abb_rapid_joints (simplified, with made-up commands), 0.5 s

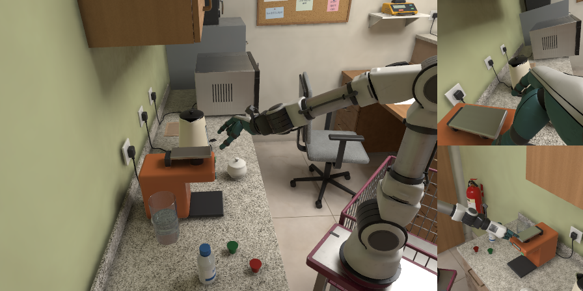R joints 64 -9 -12 129 89 -12 -24, 387 -611 313, 54 -53 -65, -67 -74 5, 57, tips 15 -2 124, 15 96 125, 6 44 74, -10 40 66. Camera 1038 18 812, -61 -61 -50, -69 72 -3
MoveAbsJ [63.6,-9.4,-11.8,129.1,89.0,-12.2,-24.1], v10, fine, tool0;
g_MoveTo 57.0;
Set_thumb [15.2,-2.4,124.2];
Set_index [14.9,95.6,125.2];
Set_middle [5.9,43.6,74.5];
Set_ring [-10.1,40.2,66.3];

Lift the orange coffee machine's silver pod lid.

MoveAbsJ [61.7,-6.0,-13.0,125.8,109.3,-15.4,-42.4], v50, fine, tool0;
g_MoveTo 57.2;
Set_thumb [15.2,-2.6,124.2];
Set_index [14.9,95.7,125.2];
Set_middle [5.9,43.6,74.6];
Set_ring [-10.1,40.0,65.6];
